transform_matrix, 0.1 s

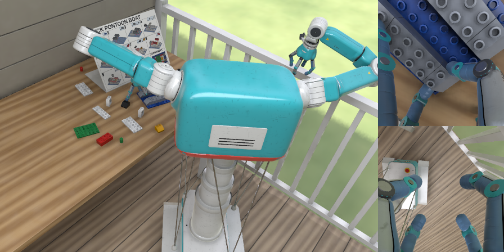R 331 -328 273, 13 1 -99, -64 -77 -9, 62, tips 0 -38 123, 38 0 123, 0 37 123, -38 0 123. L 392 364 23, 11 -16 -98, -86 -51 -1, 24, tips 0 17 121, 81 0 120, 0 -20 121, -85 0 117. Base. Camera -1004 267 1134, 73 -8 -68, -1 -99 10
right matrix: 0.761 -0.636 0.126 0.331 -0.642 -0.767 0.010 -0.328 0.091 -0.088 -0.992 0.273; gripper: 0.062; thumb: 0.000 -0.038 0.123; index: 0.038 0.000 0.123; middle: 0.000 0.037 0.123; ring: -0.038 0.000 0.123
left matrix: 0.500 -0.859 0.113 0.392 -0.843 -0.512 -0.164 0.364 0.199 -0.013 -0.980 0.023; gripper: 0.024; thumb: 0.000 0.017 0.121; index: 0.081 0.000 0.120; middle: 0.000 -0.020 0.121; ring: -0.085 0.000 0.117
base: 0.000 0.000 0.000

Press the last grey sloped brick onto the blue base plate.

right matrix: 0.761 -0.636 0.124 0.333 -0.642 -0.767 0.009 -0.328 0.090 -0.087 -0.992 0.273; gripper: 0.061
left matrix: 0.500 -0.860 0.106 0.391 -0.844 -0.511 -0.164 0.364 0.195 -0.007 -0.981 0.022; gripper: 0.011; thumb: 0.000 0.016 0.121; index: 0.082 0.000 0.120; middle: 0.000 -0.019 0.121
